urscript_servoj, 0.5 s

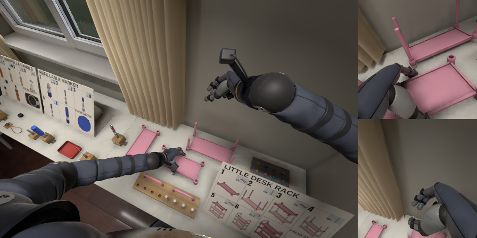R joints 62 35 -62 128 36 -85 106, 499 -21 487, 15 57 -81, 97 -26 0, 24, tips 15 27 124, 24 66 126, 7 66 125, -10 40 66, -22 39 60. L joints 25 31 -76 76 7 -21 72, 437 71 24, -9 -33 -94, -97 25 0, 96, tips 15 12 123, 24 -105 125, 6 -105 125, -10 -40 66, -21 -39 60. Torso joints 853. Base. Camera 123 13 846, 59 10 -80, 18 -98 0
servoj([1.0875, 0.6178, -1.0762, 2.2422, 0.6291, -1.4872, 1.8436]) # right
rq_move(192) # right
set_thumb([0.015, 0.027, 0.124]) # right
set_index([0.024, 0.066, 0.126]) # right
set_middle([0.007, 0.066, 0.125]) # right
set_ring([-0.010, 0.040, 0.066]) # right
set_little([-0.022, 0.039, 0.060]) # right
servoj([0.4323, 0.5329, -1.3328, 1.3347, 0.1211, -0.3683, 1.2513]) # left
rq_move(0) # left
set_thumb([0.015, 0.012, 0.123]) # left
set_index([0.024, -0.105, 0.125]) # left
set_middle([0.006, -0.105, 0.125]) # left
set_ring([-0.010, -0.040, 0.066]) # left
set_little([-0.021, -0.039, 0.060]) # left
set_torso([0.853])
set_base([0.000, 0.000, 0.0000])

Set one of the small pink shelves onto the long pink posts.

set_little([-0.021, 0.039, 0.059]) # right
rq_move(52) # left
set_thumb([0.015, 0.007, 0.124]) # left
set_index([0.024, -0.100, 0.125]) # left
set_middle([0.006, -0.095, 0.125]) # left
set_little([-0.021, -0.039, 0.059]) # left
